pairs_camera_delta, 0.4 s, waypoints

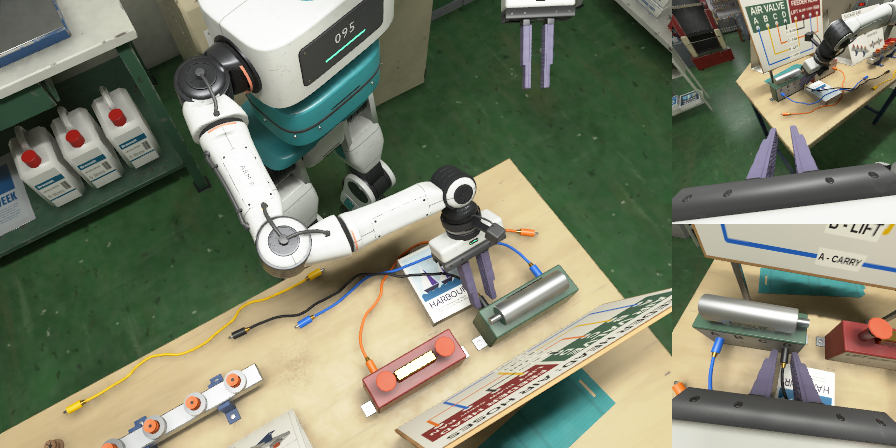R 281 138 1108, 33 78 54, -87 47 -16, 24. L 393 -278 1135, 3 99 15, -100 2 7, 24. Base. Camera 1136, -7 -42 -91

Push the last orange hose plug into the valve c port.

R: position x=-3 y=-54 z=-6 rotation rx=-3.9 ry=-1.6 rz=-12.7 | L: position x=+0 y=+0 z=+0 | base forward=+0 left=+0 turn_left=+0.0
